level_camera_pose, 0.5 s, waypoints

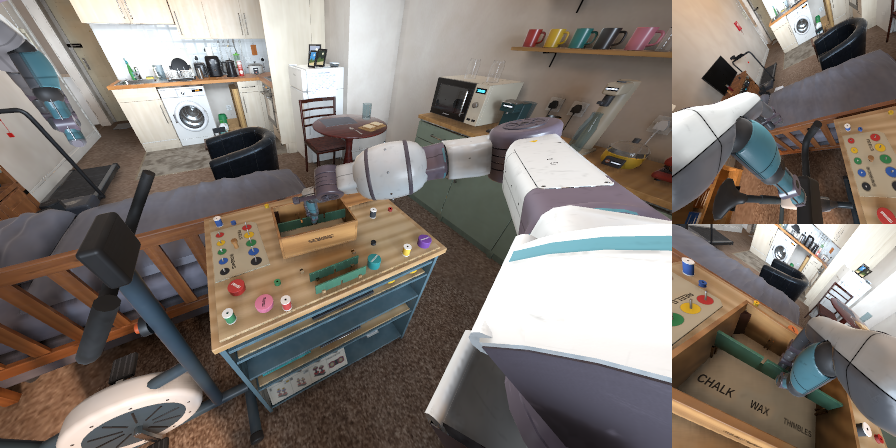R -89 532 673, -3 100 7, -37 -7 93, 0, tips 21 47 153, 30 68 154, 6 68 154. L -491 130 430, 0 100 0, 73 0 -68, 119, tips 22 14 152, 30 -130 154, 6 -130 154. Camera 621, 0 64 77, 100 0 0
R478633418497600507463493593000t500500500i500500500m500500500 L377532358500600500573500432119t500500500i500500500m500500500

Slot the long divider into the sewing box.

R478634418497600507463493593000t501510497i500494498m500496498
